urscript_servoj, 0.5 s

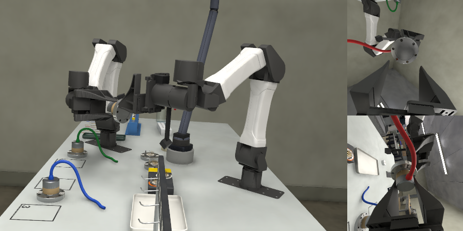R joints 19 -6 147 -54 40 91, 328 -37 224, 35 94 4, -5 -2 100, 41. L joints 18 -6 127 -33 13 1, 341 36 248, -8 -100 0, 100 -8 0, 75. Camera 1120 664 424, -83 -52 -19, -54 84 8
servoj([0.3388, -0.1103, 2.5714, -0.9488, 0.6939, 1.5802]) # right
rq_move(114) # right
servoj([0.3081, -0.0962, 2.2219, -0.5724, 0.2309, 0.0171]) # left
rq_move(0) # left

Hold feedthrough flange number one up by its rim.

rq_move(148) # right
servoj([0.4216, -0.0878, 2.1927, -0.5829, 0.3353, 0.0385]) # left
